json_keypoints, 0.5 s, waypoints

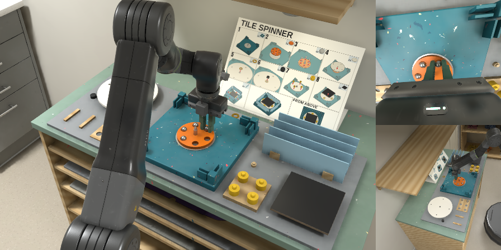R 632 99 58, 0 0 -100, 0 -100 0, 17. Base. Camera -212 -373 888, 64 41 -65, 53 -85 -1
{"arm": {"points": [631.6, 99.2, 178.0, 631.6, 117.7, 58.0, 631.7, 81.1, 58.0]}, "base": [0.0, 0.0, 0.000]}

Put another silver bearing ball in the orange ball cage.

{"arm": {"points": [632.8, 99.5, 177.9, 631.3, 125.0, 57.9, 631.9, 74.3, 57.9]}, "base": [0.0, -0.2, -0.001]}
